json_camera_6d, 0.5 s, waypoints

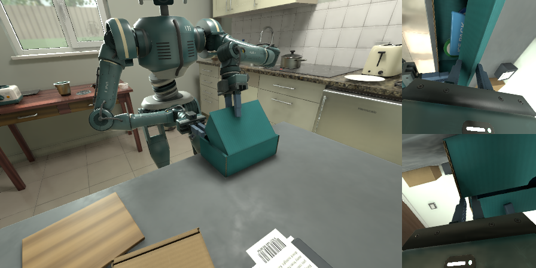R 13 -4 647, 53 39 -76, 85 -27 45, 14. L 113 -69 629, 10 99 4, 45 0 -89, 33. Base. Camera 1203, -4 -88 -47
{"right": {"position": [0.013, -0.004, 0.647], "rotation": [0.028, 0.883, 0.468, 0.850, -0.268, 0.453], "gripper": 0.014}, "left": {"position": [0.113, -0.069, 0.629], "rotation": [0.886, -0.107, 0.452, 0.454, -0.005, -0.891], "gripper": 0.033}, "base": [0.000, 0.000, 0.000]}

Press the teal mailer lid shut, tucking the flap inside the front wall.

{"right": {"position": [-0.067, -0.006, 0.657], "rotation": [-0.110, 0.914, 0.391, 0.841, -0.124, 0.527], "gripper": 0.026}, "left": {"position": [0.103, -0.041, 0.666], "rotation": [0.909, -0.115, 0.401, 0.353, -0.300, -0.886], "gripper": 0.032}, "base": [0.000, 0.000, 0.000]}
